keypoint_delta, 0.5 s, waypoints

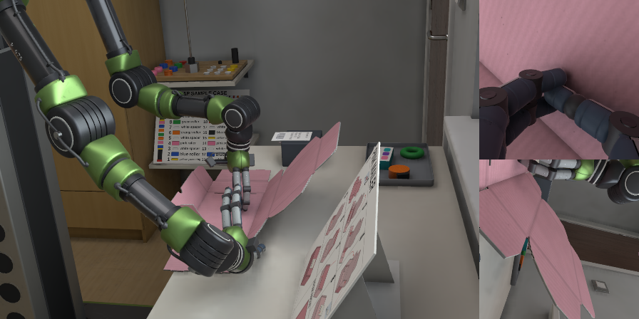R -30 584 1137, 20 -3 98, -34 -94 4, 126, tips 0 -75 145, 12 74 147, -12 74 147. L -50 654 1357, -2 87 -50, -22 48 85, 0, tips 0 -3 140, 12 -3 145, -12 -6 144. Base. Camera 1390, -3 36 93, 100 8 0

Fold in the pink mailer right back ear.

R502500509499501499501501500t500500500i500500500m500500499 L498509501496500501497501501t500507503i500498501m500502501
